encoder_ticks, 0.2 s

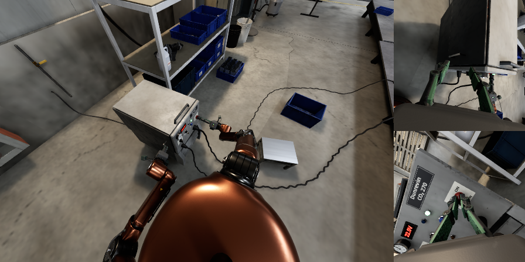R joints 2 53 -36 47 49 61 65, 500 -712 561, 100 3 0, 2 -70 -71, 9. L joints 52 8 -68 108 13 -77 94, 520 -243 712, 45 -50 -74, -13 -86 50, 60. Torso joints 248. Camera 150 -60 1531, 26 -45 -85, -87 -50 0
2075,2651,1640,2588,2607,2740,2782,9,2643,2138,1269,3272,2198,1169,3113,60,248

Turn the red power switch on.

2079,2650,1634,2582,2605,2748,2795,26,2643,2137,1269,3272,2198,1169,3113,60,248
